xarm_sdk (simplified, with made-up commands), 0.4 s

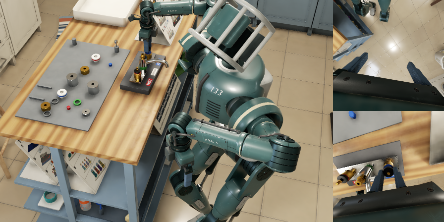R 121 -577 106, 0 0 -100, -66 -75 0, 27. L 343 237 257, 0 0 -100, 0 100 0, 110. Base. Camera 768 1090 1485, -29 -64 -71, -91 41 0
right.set_servo_cartesian([121.3, -576.8, 105.7, -179.9, -0.2, -41.3])
right.set_gripper_position(209)
left.set_servo_cartesian([343.1, 236.7, 256.9, -180.0, 0.1, -179.9])
left.set_gripper_position(850)
base.move(0.0, 0.0, 0.0)

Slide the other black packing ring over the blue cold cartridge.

right.set_servo_cartesian([121.0, -577.0, 91.3, -180.0, -0.4, -41.3])
right.set_gripper_position(172)
left.set_servo_cartesian([343.2, 236.5, 256.9, -180.0, 0.0, -179.9])
base.move(-0.1, -0.1, 0.0)
